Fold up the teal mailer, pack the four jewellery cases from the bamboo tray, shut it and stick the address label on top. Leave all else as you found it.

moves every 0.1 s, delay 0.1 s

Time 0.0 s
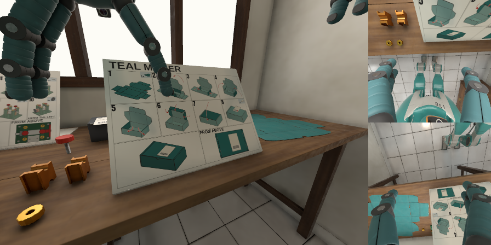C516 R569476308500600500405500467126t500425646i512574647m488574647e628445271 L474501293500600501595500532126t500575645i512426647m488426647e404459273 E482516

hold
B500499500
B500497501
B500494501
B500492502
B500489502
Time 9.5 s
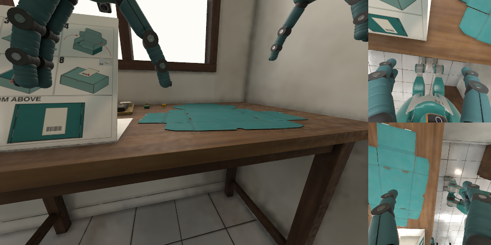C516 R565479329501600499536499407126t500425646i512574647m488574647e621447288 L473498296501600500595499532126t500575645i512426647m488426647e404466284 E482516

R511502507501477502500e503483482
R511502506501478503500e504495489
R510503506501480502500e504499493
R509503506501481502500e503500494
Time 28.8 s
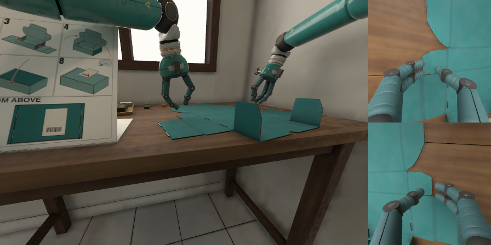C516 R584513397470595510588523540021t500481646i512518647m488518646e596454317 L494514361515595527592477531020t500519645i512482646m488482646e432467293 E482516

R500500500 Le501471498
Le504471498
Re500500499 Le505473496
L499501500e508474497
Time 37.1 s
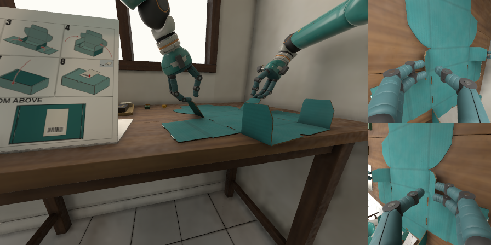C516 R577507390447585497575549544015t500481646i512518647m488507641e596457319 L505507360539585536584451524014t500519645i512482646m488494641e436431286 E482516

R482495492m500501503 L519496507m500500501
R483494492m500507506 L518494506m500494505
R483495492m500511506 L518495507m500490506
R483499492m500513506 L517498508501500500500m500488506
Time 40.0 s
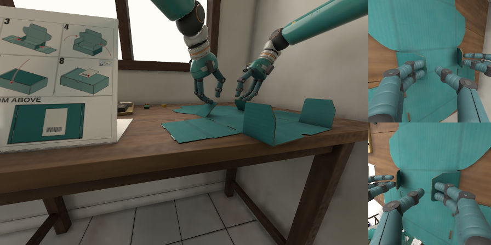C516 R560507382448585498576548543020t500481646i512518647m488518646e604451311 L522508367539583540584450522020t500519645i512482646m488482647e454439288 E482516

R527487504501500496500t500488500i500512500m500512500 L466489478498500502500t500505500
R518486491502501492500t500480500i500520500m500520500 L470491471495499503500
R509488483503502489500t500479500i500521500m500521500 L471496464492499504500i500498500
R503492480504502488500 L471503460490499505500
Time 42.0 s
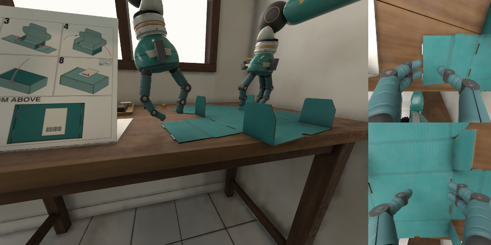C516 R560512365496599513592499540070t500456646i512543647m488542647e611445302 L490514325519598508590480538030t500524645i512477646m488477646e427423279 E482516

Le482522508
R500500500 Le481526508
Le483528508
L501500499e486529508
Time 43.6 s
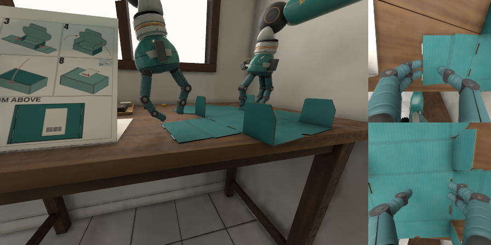C516 R560514365496599513592499539070t500456646i512543647m488542647e611446303 L490516325519598508590480539030t500524645i512477646m488477646e412454287 E482516

R496519499 L501515500
R497514499 L501508499
R499510499 L500503499
R500512500 Li500499501m500499501
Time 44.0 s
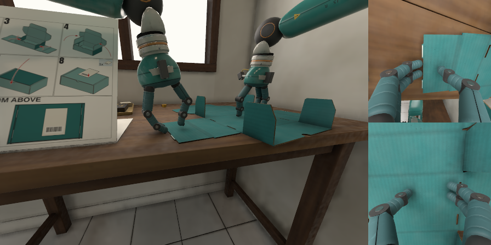C516 R558521365496599514592498540070t500456646i512543647m488543646e610447304 L490522325519598508590480539030t500524645i512478646m488478646e413458288 E482516

R500515500499499501500 L500502501
R501515500
R501515500m500498502 Li500498501m500498501
Rm500497503
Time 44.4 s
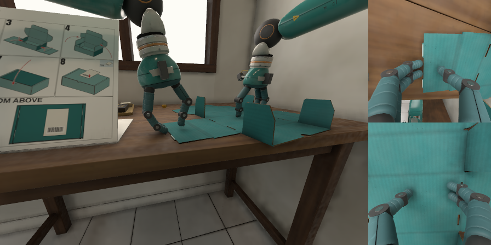C516 R558522365496599514591498540070t500457645i512543647m488545645e610447305 L490522325519598509590480539029t500524645i512478646m488478646e413458288 E482516

hold
Rm500496503 L501502502i500497501m500497501
Rt500498501 L504502503
Rm500495503 L507503505
L509503505
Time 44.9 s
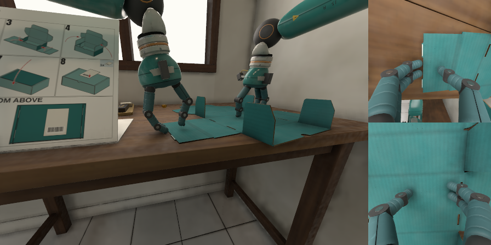C516 R558522365496599514592498540070t500457645i512543647m488545646e610447305 L491522326518598509590480539030t500524645i512477647m488477647e413458288 E482516

Rt500497501 L507503505
Rm500494503 L503503503
hold
L503504503i500502500m500502500
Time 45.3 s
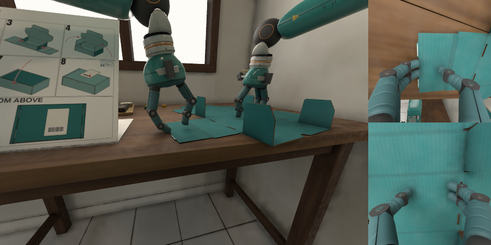C516 R558522365497599514592497540070t500457646i512543647m488544647e610447305 L493522326518598508590480539033t500524645i512474647m488474647e416458289 E482516

Rt500497500m500494502 Li500503500
L504504503m500503500
Li500504500m500504500
Lm500505499
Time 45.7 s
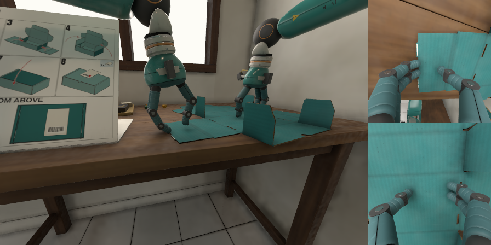C516 R558522365497599514592497540070t500456645i512543647m488544647e610447306 L493522326518598508590481540034t500524645i512474647m488474647e416458290 E482516

Li500506499
Rm500493501 Lm500506499
Li500507499m500506499
L503503503500500497500m500507499
L502501503503500491500i500507499
L502498503505500485500i500508499m500507499
L501497502506500483500m500508499
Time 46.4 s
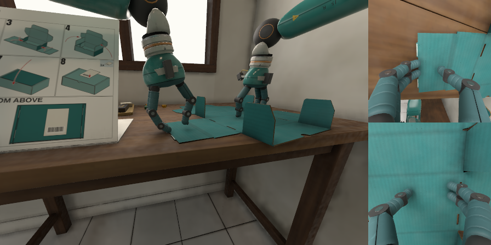C516 R558522365497599514592497540071t500456645i512543647m488544646e610447305 L493521326522597510589476539033t500524645i512474647m488475647e413458289 E482516

L501495502507500484500i500509498m500509498
Rt500497501m500492502 L503492503505500488500i500510498
L505488504503500493500m500511497
L508487505502500496500i500512497
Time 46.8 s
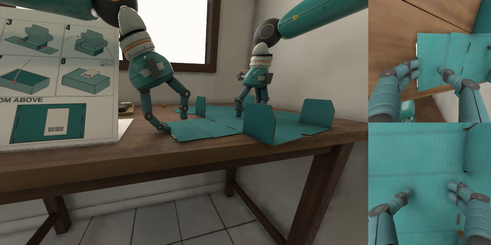C516 R558522365497599514592497540070t500456645i512543647m488544646e610447305 L492519326540590517582456537034t500524645i512473648m488473648e402463283 E482516

L511487506501500497500m500512497
L514486508501500497500i500513496m500513496
Rm500491502 L517486509i500515496m500514496
Rt500495500 L519489510m500515496
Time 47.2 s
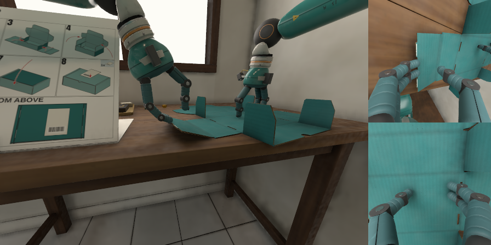C516 R558522365497599514591497540070t500457646i512543647m488545647e610447305 L494513327542589518581454537034t500524645i512473647m488473647e403460284 E482516

Rm500489501 L520492510i500515497
R500516499498500502500 L520496510m500513497
Rt500494500m500487500 L518500510
Rm500487501 L514503508i500501502m500501501
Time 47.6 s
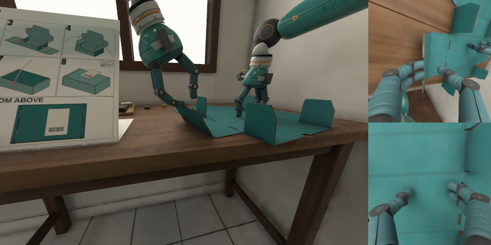C516 R558522365497599515591497540070t500457645i512543647m488546647e610447306 L499507329543588519580453537021t500524645i512487643m488487643e407458286 E482516

R500516498t500494501m500487501 L508503505i500495504m500495503
Rt500495501m500487501 L503501503499501501500i500491505m500490505
Rm500486501 L499498501498501503500i500488505m500487505
L492497498i500486505m500486505
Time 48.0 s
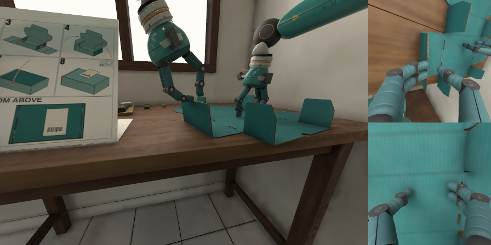C516 R558522365497599515591497541071t500456645i512543647m488545647e610447305 L502505331543588519581453536017t500524645i512490643m488490643e410457287 E482516

L486496495500500501500t500502500i500486503m500486503
Rm500485500 L487497494505499504500i500492501m500492501e490488493
L492499493510499508500t500503500m500496499e496480494
L494500493512500511500i500499499m500499499e501479496
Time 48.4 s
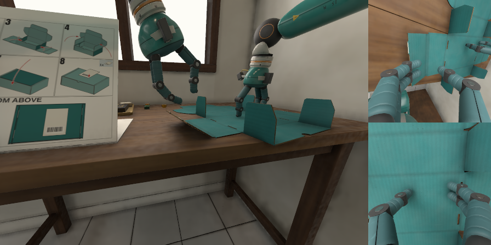C516 R559522365497599514591497541071t500456646i512543647m488545646e610447305 L498504328539590521583456535034t500525645i512475648m488474648e407454285 E482516

L493504493512500511500t500501500m500500499
Rm500484500 L490515494508499506500
L487527494
L490521498
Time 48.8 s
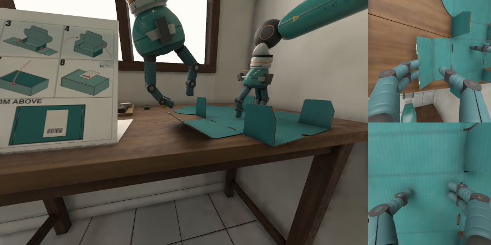C516 R558522365496599514591497541071t500455646i512543647m488544646e610447305 L494507325526589536588462529036t500527645i512474647m488474646e407449284 E482516

Rm500484501
Rm500483501
hold
Rt500496500
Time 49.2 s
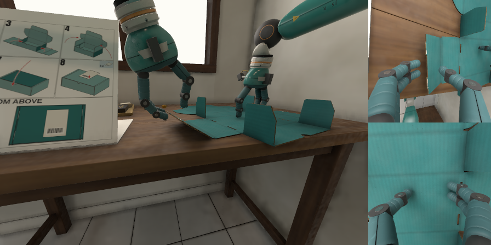C516 R559522365497599514591497541071t500455646i512543647m488544646e610447305 L492512324527589536588462530036t500527645i512474647m488474646e404452283 E482516

Rt500501500i500498499m500492500
Rt500506500i500495499m500493500 L500501502
Rt500510500i500493500m500491500 L500502503
Rt500506500i500496500m500491501
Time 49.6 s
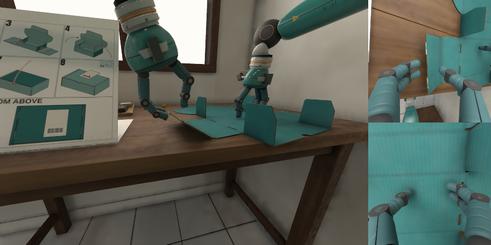C516 R558522365496599514591498541069t500458645i512540646m488547646e610447305 L492512324527589536588462530036t500527645i512474647m488474646e405452283 E482516

Rt500503500i500499500m500491501
Rt500501500i500503500m500491501
Rt500500501m500492501
Rt500499500i500503500m500493501
Ri500503500e498498501
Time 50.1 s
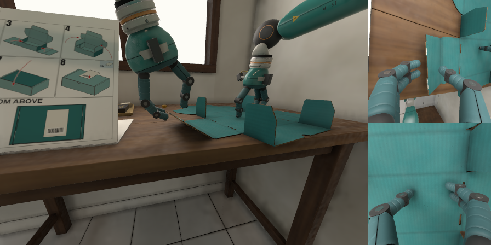C516 R558522365496599514591498541068t500459645i512539646m488548645e610447305 L492512324527589536588462530036t500527645i512474647m488474646e405452283 E482516

Rt500498501e496494501
Rm500494502e496493501
R502514499e496493501
Re496493501
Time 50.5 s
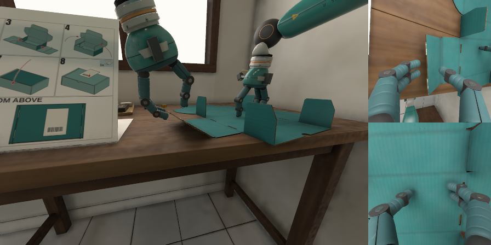C516 R558522365496599514591498541069t500459645i512541646m488548645e608444305 L492511324527589536588462530036t500527645i512474647m488474646e405452283 E482516

R503514499e494492502
Re493490502
Re493490502
hold
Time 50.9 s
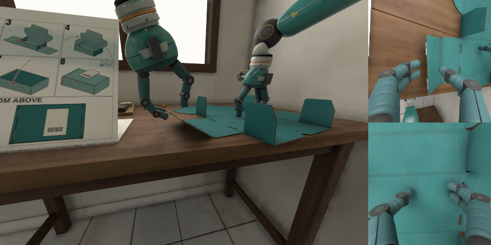C516 R558522365495599514591499541069t500458645i512542646m488548645e606439305 L492511324527589536588462530036t500527645i512474647m488474646e405452283 E482516

hold
hold
L503505502
L505510502
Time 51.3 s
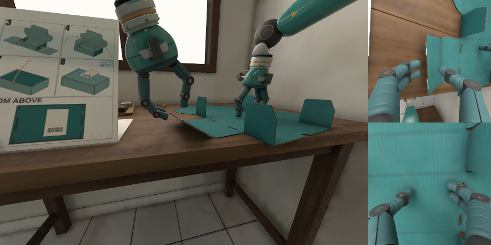C516 R558522365495599514591499541069t500458645i512542646m488548645e605438305 L492512324527589536588462530036t500527645i512474647m488474646e405452283 E482516

L505514502
L504515503t500498500i500502500m500502500
L507512505t500496499i500503499
L511508506t500497500i500503500m500503500
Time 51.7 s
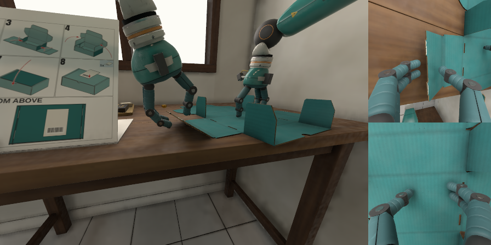C516 R558522365495599514591499541069t500458645i512542646m488548645e605438305 L494517325526589536588462530035t500526645i512474647m488474646e406455285 E482516

L513504507t500499500i500501500m500501500
L513501507t500495499i500504499m500504499
L508495506503501499500t500496500i500504500m500504500
L503491504507502498500t500493500i500508500m500508500e498493498
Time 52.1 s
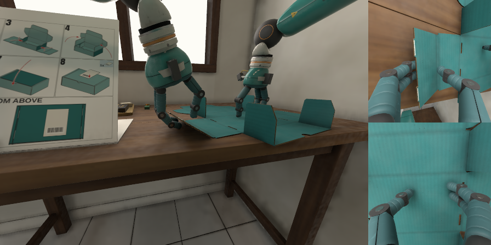C516 R557522365495599514591499541070t500458645i512542646m488547645e605438305 L499518327527589536588462529028t500522645i512478646m488477646e411457287 E482516

Re499502502 L501491502506501497500t500497501i500505501m500505501
L502494502t500497500i500498500m500507500
L503496504t500496500
L502499503t500496500m500505500
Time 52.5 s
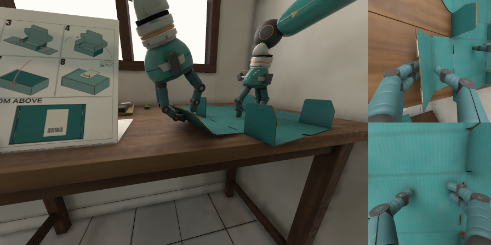C516 R558522365495599514591499541070t500458645i512542646m488547645e605438305 L500514328530586542587457525018t500518645i512480647m488485646e410454286 E482516

L501500503500501499500t500496500i500498500m500499500
Lt500499500i500501500m500501500
L501501502500500500500t500497498i500505499m500504498
Lt500493497i500508498m500508497
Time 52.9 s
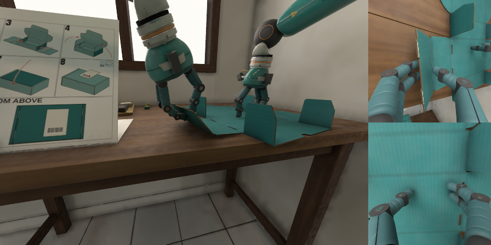C516 R558522365495599514591499541070t500458645i512542646m488548645e605437305 L500514328531585542587457525015t500514645i512478646m488485647e410454286 E482516

Lt500490495i500510497m500510496
Lt500491496i500508498m500510497
Lt500492497i500507498m500509497
Lt500496499i500503499m500506498
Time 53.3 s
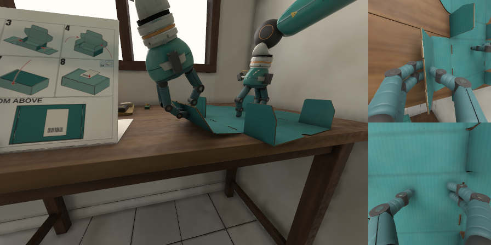C516 R558522365495599514591499541070t500458645i512542646m488548645e605437305 L500514328530585542587457525000t500506641i512487644m488492645e410454286 E482516

L502497502499499502500t500495499i500504499m500507498
L503492503498499504500
L506487504497498506500t500494498i500505499
L507484505496497508500t500493497m500509497
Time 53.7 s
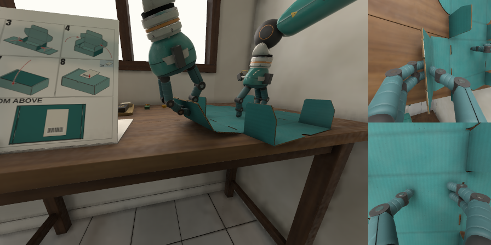C516 R557522365495599514591499541070t500458645i512542646m488548645e605437305 L501512328527587541588461527000t500506643i512487645m488492645e412452287 E482516

L511481507495497511500t500491496i500506498m500510496
L514479508495496513500i500506498m500511496
L518478510494495514500
L521479511494495514500t500490495
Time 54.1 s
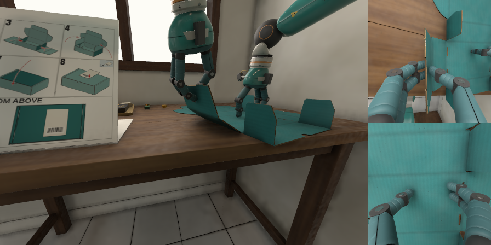C516 R557522365495599514591499541070t500458645i512542646m488547645e605437305 L505503331509593535592478534000t500506643i512489645m488492646e426445289 E482516

L524481512494495514500m500511495
L525483513494495514500
L526487514495496513500
L525489513496496511500
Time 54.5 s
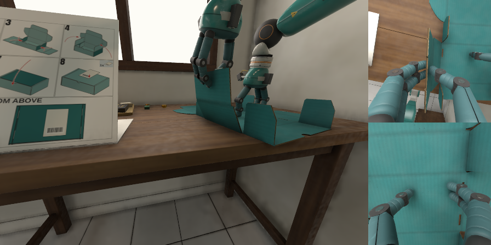C516 R557522365495599514591499541070t500458645i512542646m488547645e605437305 L515496335487596525591502541000t500506643i512490645m488492646e452440289 E482516

L522492512497497508500
L520494511498498506500t500488494i500503499m500513494
L518495510
L514497508
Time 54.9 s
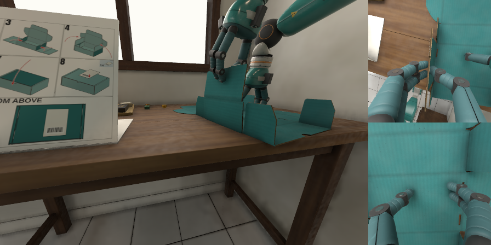C516 R558522365495599514591499541070t500458645i512542646m488547645e605437305 L524494339475595519589515544000t500506644i512490644m488491647e478444283 E482516

L508498506
Lm500515493
hold
hold
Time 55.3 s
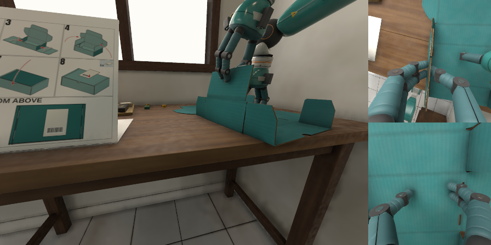C516 R558522365495599514591499541070t500458645i512542646m488547645e605437305 L527494340475595519589515544000t500506644i512490644m488490647e488448278 E482516

R502514499 L499497503
R499514500499500500500 L497497504 B500500498
R495514502 L494498505501498499500t500488494i500502500m500516493 B499499494
R490515503499499500500 L489498505501497500500 B499499491
R487515504500498500500 L487498505500497500500 B498498488
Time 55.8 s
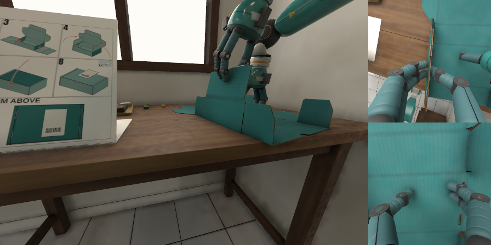C516 R556522366496599513591499541069t500458645i512542646m488548645e604437306 L526493340475595520588514545000t500506644i512490645m488490647e485447280 E482516

R484515505499497500500 L484498506500497500500t500487494m500517492 B498498486
R481515506499497500500 L482498506500496500500 B497497484
R478515506499496500500 L479499506500495500500 B497497481
R476515506499496501500 L477499505500495500500t500487493i500504499m500519491 B497497479
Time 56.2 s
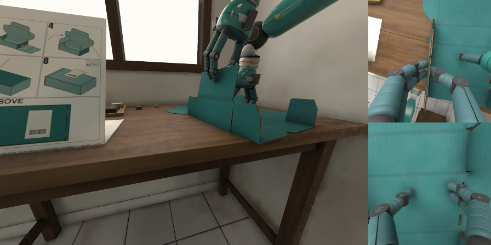C516 R548522368495599513589498545069t500458645i512542646m488548645e597436311 L519493342474595519586514549000t500505644i512490645m488490648e477445283 E482516

R474515506499496500500e475500515 L476499505500496500500 B497497478
R473516505499495500500e474501515 L475499505499496499500 B497496478
R473516505499495500500e475503514 L475499504499495499500 B497496478
R474516504499496500500 L476499504500495500500 B496497478
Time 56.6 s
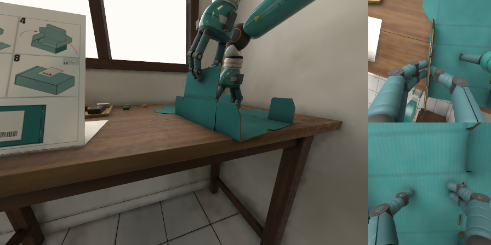C516 R536522372494599513586498551070t500458645i512542646m488547645e587434316 L508493343473595517583514554000t500505644i512490646m488490648e466442287 E482516

R475516504499496500500 L477499504500495500500 B496497479
R476516502499496500500 L478499503500496500500 B497497480
R479516501498496500500 L481499502499496500500i500502500 B498497482
R482516501498497500500 L483499502499496500500 B498498484
